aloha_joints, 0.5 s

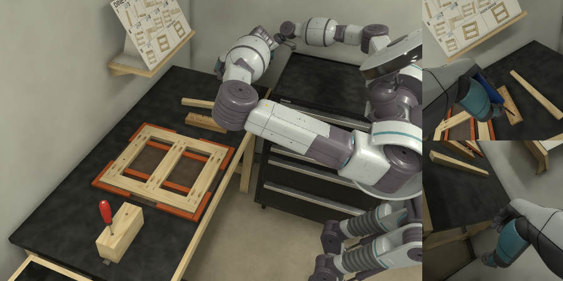R joints 102 82 -87 72 126 -45 -72, 710 -737 82, 22 -12 -97, 76 64 9, 65, tips 21 15 153, 30 100 155, 6 100 155. L joints 130 10 -92 98 66 -84 92, 708 -218 295, 1 -8 -100, -100 -1 -1, 34, tips 31 -30 153, 28 -87 155, 6 -82 153. Torso joints 444. Base. Camera 283 1099 1154, 27 -70 -66, -92 -38 3
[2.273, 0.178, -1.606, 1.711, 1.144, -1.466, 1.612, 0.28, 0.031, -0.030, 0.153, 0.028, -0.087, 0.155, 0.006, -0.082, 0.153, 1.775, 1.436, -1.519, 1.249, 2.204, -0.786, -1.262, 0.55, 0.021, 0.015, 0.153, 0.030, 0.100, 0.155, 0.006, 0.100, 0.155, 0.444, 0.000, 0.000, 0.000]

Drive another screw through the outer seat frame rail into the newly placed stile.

[2.299, 0.114, -1.624, 1.661, 1.153, -1.499, 1.596, 0.16, 0.030, -0.066, 0.141, 0.029, -0.063, 0.148, 0.007, -0.069, 0.147, 1.776, 1.437, -1.518, 1.248, 2.206, -0.789, -1.263, 0.55, 0.021, 0.015, 0.153, 0.030, 0.100, 0.155, 0.006, 0.101, 0.155, 0.443, 0.000, 0.000, 0.000]
